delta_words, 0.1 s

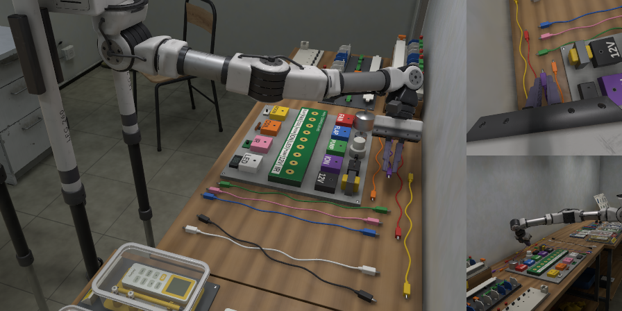R 383 614 876, -20 78 -59, -95 0 32, 11. Base. Camera 677, 0 55 83, 100 0 0

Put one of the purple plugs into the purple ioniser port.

R left 4 up 30 near 24 tipaway 8 ccw 4 tipright 2 close 11
